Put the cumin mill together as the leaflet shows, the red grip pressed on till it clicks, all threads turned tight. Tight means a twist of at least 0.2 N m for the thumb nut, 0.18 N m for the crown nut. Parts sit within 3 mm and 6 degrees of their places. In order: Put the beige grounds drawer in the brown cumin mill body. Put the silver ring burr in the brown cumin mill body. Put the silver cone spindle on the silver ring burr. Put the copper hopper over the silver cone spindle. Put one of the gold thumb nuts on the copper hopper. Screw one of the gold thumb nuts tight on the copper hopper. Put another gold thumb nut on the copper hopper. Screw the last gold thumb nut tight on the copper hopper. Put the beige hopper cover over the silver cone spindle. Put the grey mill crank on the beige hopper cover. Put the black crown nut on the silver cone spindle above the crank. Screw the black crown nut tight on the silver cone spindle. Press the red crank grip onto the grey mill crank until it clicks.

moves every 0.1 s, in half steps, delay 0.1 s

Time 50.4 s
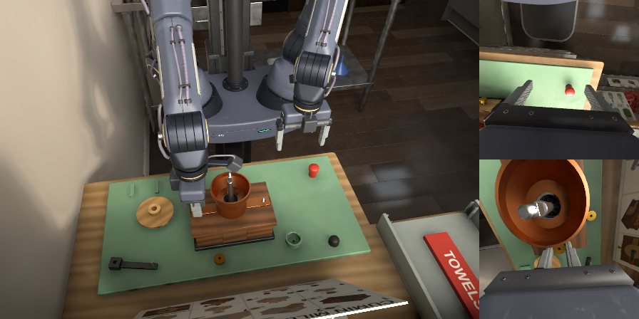C548 R477667363500600500497500400024e465569430 L540669415500600500599500517105e559559472

R500500500500610500500
R500500500500610500500
R500500500500612500500
R500500500500612500500
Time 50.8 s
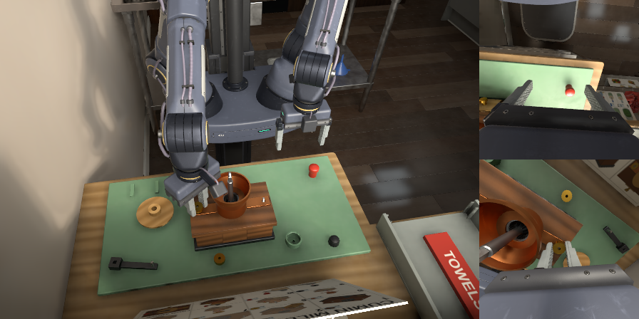C548 R477667363500600500424500435024e473571432 L540668415500600500599500517105e559559472

R500500502500604500500e561524507
R500500500500562500500
R500500500500522500500
hold
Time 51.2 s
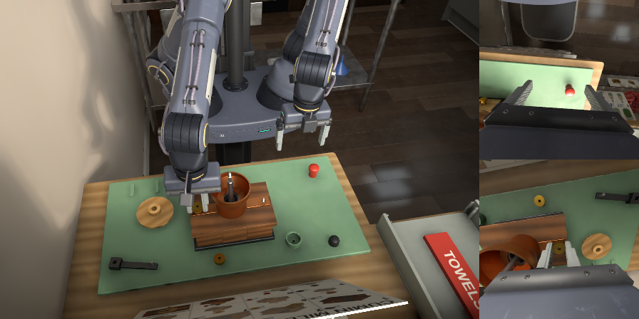C548 R477667363500600500401500489024e484574433 L540668415500600500599500517105e559559472

hold
R500500500500498500510
R500500500498498500507
hold
hold
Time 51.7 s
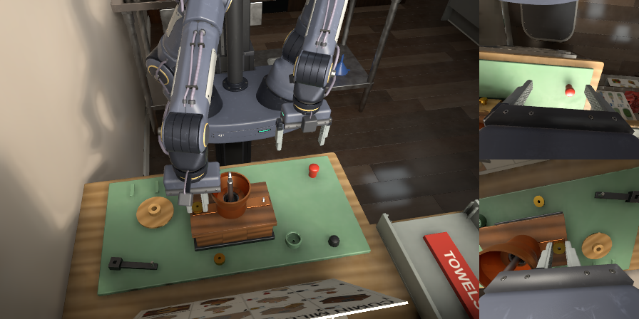C548 R477667363500600500401500490024e484574433 L540668415500600500599500517105e559559472

hold
hold
R499498504500492500500
R499498504500454500500
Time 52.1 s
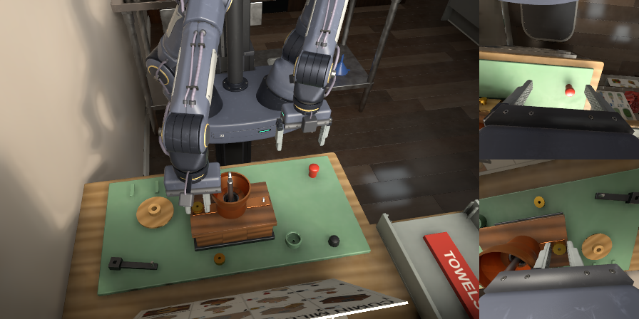C548 R477668363500600500401500489031e484575433 L540669415500600500599500517105e559559472

R498500502500412500500
R500500500500394500500
R500498502500390500500
R498498502500388500500
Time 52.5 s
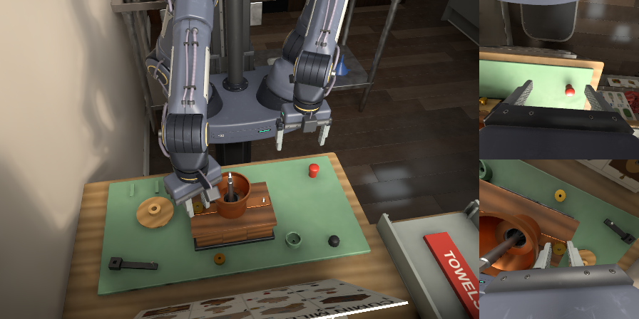C548 R477668363500600500428500431031e477572432 L540669415500600500599500517105e559559472

R498498502500390500500
R500498502500390500500
R500498502500388500500e465496491
R498498502500390500500
